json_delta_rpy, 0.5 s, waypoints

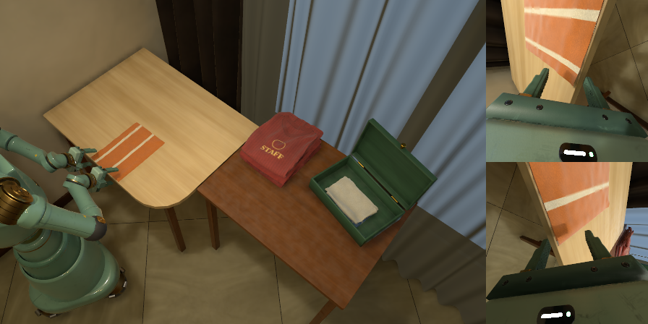R 410 -79 39, 75 0 -67, 67 0 75, 67. L 409 81 38, 74 0 -67, -67 0 -74, 67. Base. Camera 97 -1120 1615, 41 34 -84, 66 -75 2

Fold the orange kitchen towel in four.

{"right": {"position": {"x": -0.5, "y": 0.1, "z": -54.5}, "rotation": {"roll": 0.1, "pitch": -1.4, "yaw": 0.2}}, "left": {"position": {"x": 6.2, "y": -3.5, "z": -53.6}, "rotation": {"roll": -0.3, "pitch": -1.8, "yaw": -0.5}}, "base": {"forward": -0.1, "left": 0.0, "turn_left": 0.0}}
